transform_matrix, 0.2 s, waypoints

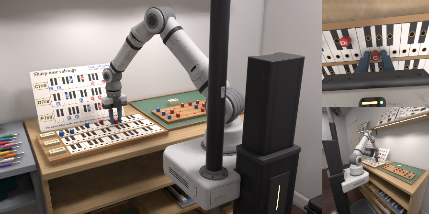R 571 230 40, -1 0 -100, 3 -100 0, 27. Base. Camera -757 701 586, 83 -45 -33, -48 -88 -2
matrix: 0.999 0.032 -0.007 0.571 0.032 -0.999 -0.004 0.230 -0.007 0.004 -1.000 0.040; gripper: 0.027
base: 0.000 0.000 0.000

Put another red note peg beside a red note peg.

matrix: 0.999 0.031 -0.007 0.571 0.031 -1.000 -0.004 0.230 -0.007 0.004 -1.000 0.043
base: 0.000 0.000 -0.001
